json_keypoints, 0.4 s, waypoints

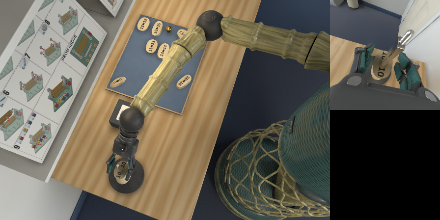R 740 307 200, 3 71 -70, 100 -4 1, 64. Base. Camera 527 401 1369, 10 -31 -95, -95 -30 0
{"arm": {"points": [735.8, 221.6, 284.8, 697.6, 308.3, 200.0, 781.8, 305.1, 200.6]}, "base": [0.0, 0.0, 0.000]}

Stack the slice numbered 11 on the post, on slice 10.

{"arm": {"points": [736.8, 118.0, 310.6, 699.0, 204.8, 225.7, 783.1, 201.4, 226.5]}, "base": [0.3, 0.0, 0.000]}
